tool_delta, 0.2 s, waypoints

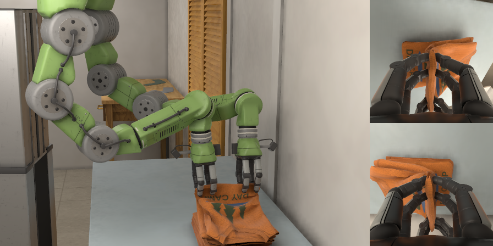R 59 518 1479, 8 100 0, -18 1 98, 3, tips 19 -11 145, 18 8 143, -18 10 145, -18 -11 145. L 190 518 1501, 2 97 -24, 17 -24 -96, 3, tips 18 11 145, 18 -8 143, -18 -8 144, -18 11 145. Base. Camera 1425, 0 21 98, 100 0 0

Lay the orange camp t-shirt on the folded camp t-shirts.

R502514516499500500497t500523487i500469479m500465477r500536476 L500483513501500500497t500475485i500531480m500532479r500464477 B500500500
